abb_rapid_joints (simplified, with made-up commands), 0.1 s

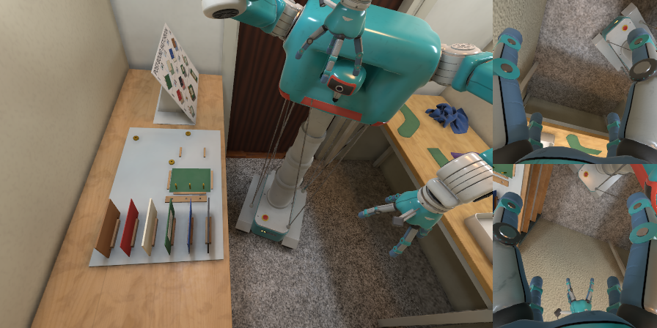R joints 103 43 -47 116 123 -109 15, 275 -98 517, 0 0 -100, 0 100 0, 126, tips 0 -73 123, 72 0 123, 0 72 123, -72 0 123. L joints 97 46 -94 84 -73 76 -37, 520 181 297, 0 0 -100, 0 -100 0, 126, tips 0 73 123, 73 0 123, 0 -73 123, -73 0 123. Torso joints 606. Base. Camera 860 -165 793, -60 -8 -79, -30 95 13
T_ROB_R: MoveAbsJ [103.2,43.4,-46.7,116.2,123.3,-108.6,14.9], v10, fine, tool0;
T_ROB_R: g_MoveTo 126.1;
T_ROB_R: Set_thumb [0.0,-72.5,123.2];
T_ROB_R: Set_index [72.4,0.0,123.3];
T_ROB_R: Set_middle [0.0,72.4,123.3];
T_ROB_R: Set_ring [-72.4,0.0,123.3];
T_ROB_L: MoveAbsJ [97.1,46.4,-94.4,83.6,-73.4,75.9,-37.1], v10, fine, tool0;
T_ROB_L: g_MoveTo 126.1;
T_ROB_L: Set_thumb [0.0,72.7,123.1];
T_ROB_L: Set_index [72.8,0.0,123.1];
T_ROB_L: Set_middle [0.0,-72.8,123.1];
T_ROB_L: Set_ring [-72.8,0.0,123.1];
Set_torso [606.0];
Set_base [0.0,0.0,0.0];

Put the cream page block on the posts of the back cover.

T_ROB_R: MoveAbsJ [102.8,43.4,-46.9,115.5,122.8,-108.8,14.0], v30, fine, tool0;
T_ROB_L: MoveAbsJ [96.8,45.5,-94.4,81.7,-73.2,76.2,-38.1], v80, fine, tool0;
Set_base [14.7,0.2,-0.2];
